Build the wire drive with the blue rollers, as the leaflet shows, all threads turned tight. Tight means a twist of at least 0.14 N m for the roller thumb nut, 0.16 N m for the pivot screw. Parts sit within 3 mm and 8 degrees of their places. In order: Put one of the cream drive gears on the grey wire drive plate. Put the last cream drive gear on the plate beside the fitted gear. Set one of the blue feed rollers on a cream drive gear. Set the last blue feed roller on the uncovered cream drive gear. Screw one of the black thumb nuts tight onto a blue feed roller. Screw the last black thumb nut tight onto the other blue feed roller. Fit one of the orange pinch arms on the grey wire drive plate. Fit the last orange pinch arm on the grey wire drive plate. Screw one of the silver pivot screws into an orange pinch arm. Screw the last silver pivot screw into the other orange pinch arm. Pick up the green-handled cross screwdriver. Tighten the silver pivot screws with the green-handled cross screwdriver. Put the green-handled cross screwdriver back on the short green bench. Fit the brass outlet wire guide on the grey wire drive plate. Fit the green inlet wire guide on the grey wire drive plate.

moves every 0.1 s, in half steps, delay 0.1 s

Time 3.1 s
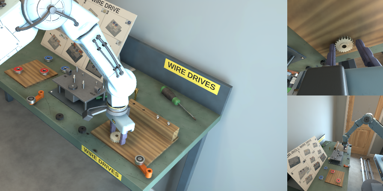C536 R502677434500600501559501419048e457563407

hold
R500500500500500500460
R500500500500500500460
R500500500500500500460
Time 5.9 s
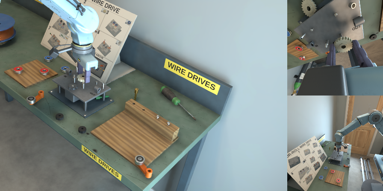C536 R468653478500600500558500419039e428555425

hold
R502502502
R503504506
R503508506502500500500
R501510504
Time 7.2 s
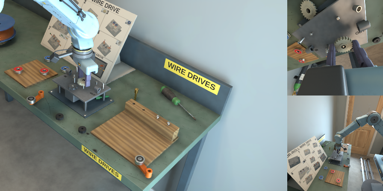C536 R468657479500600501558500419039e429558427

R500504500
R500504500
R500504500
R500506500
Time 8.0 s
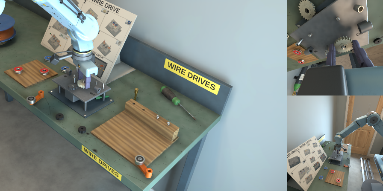C536 R468659479500600501558501419039e430559427

R502512500
R502512500
R502512500
R502512500
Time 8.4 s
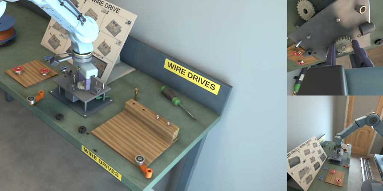C536 R468661479500600501558501419039e430560428

R502510500
R502506500
R502504500
hold
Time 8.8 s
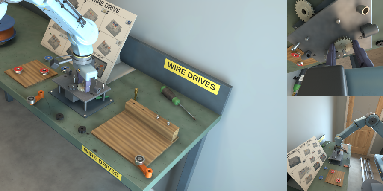C536 R468663479500600501558501419039e430561428

R502502500500500500510
R502502500500500500507
hold
hold
hold
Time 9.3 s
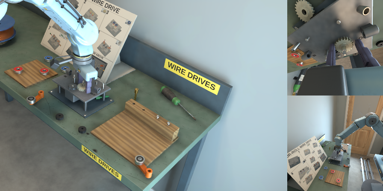C536 R468663479500600501558501419047e430561428

hold
R500484500
R501462504498498500500
R503442518494496503500
R505436536493496507500
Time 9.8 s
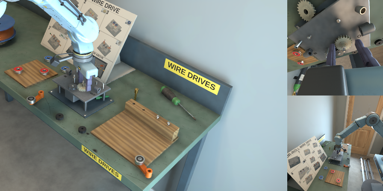C536 R469659479500600501559500419047e430559428

R509450557493494507500
R514470573491494508500
R513500577491494508500
R511524569493494505500
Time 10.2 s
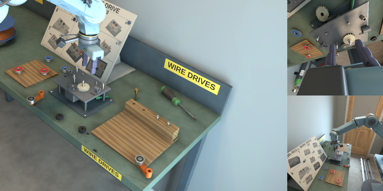C536 R470649490495600495562499422047e431565432

R510536561495496505500
R508550551493496507500
R505572540493494507500
R501574526495496507500
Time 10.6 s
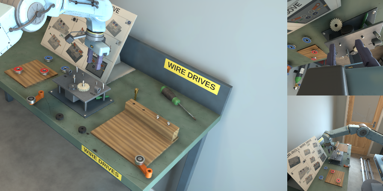C536 R472654503492599490565498424047e436587442

R498558513497498505500
R500532502
R500514500
hold
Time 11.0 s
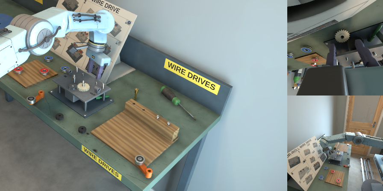C536 R473668507488598486567498426047e438603446

hold
R495514497498494500500
R491530494498488502500
R491536494498490502500
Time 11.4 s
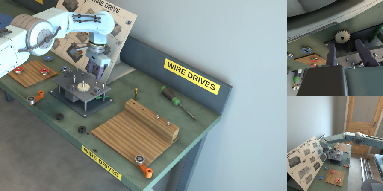C536 R473668507488598486567498426047e438604446

R495530493498494500500
R497526494
R497522496
R500512498
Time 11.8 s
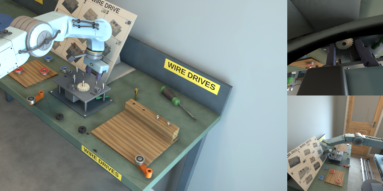C536 R471676506488598483572497431047e437605446

R502502498
hold
hold
R500500500500500500460
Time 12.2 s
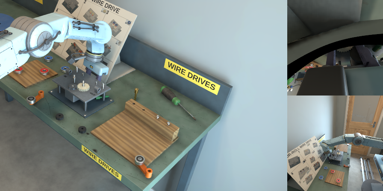C536 R471678505488598483572497431047e438605446

R500500500500500500460
R500500500500500500460
R500500500500500500490
R500500500500500500490
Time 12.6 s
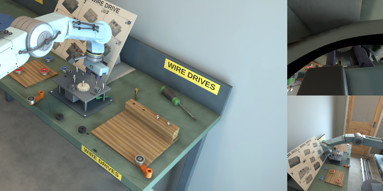C536 R471678505488598483572497431040e438605446

R500500500500500500490
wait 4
R502488502
R505474505502498500500
R509458515508486499500
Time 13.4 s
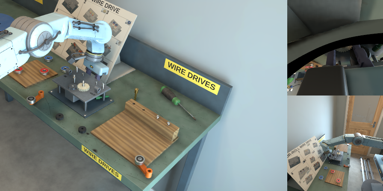C536 R471677506488598483572497431040e438605446

R515444524514474497500
R518424529515462495500
R515410526517454495500
R504406509515450495500
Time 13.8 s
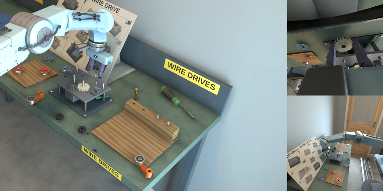C536 R474665510492599490583501445040e438601445

R494410489513452495500
R482430469509456496500
R473448454506460497500
R467460445504462497500
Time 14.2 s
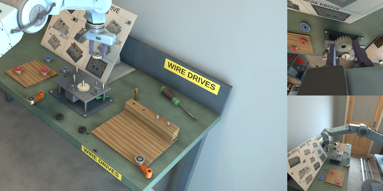C536 R474648509498600497596502474040e435581439

R461470434504460497500
R455480425502456500500
R453486423500460500500
R456494429500468500500
